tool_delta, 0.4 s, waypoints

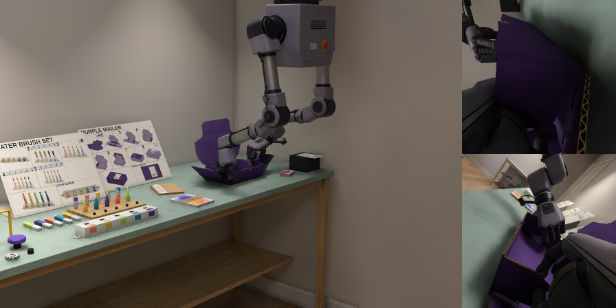R 113 641 2963, -27 96 -11, -69 -27 -67, 0, tips 15 37 108, 21 51 109, 5 45 63, -12 42 56, -28 39 51. L -72 658 2838, -66 56 51, -59 4 -80, 0, tips 17 -34 110, 21 -47 109, 5 -46 62, -12 -43 55, -28 -40 51. Base. Camera 693, 0 19 98, 100 0 0

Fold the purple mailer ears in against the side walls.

R485493515503524502500t501511494i499489493m500500500r500499500l500500500 L508502501503501502500t504484490i499508495m500501501r500500500l500500500 B500500500
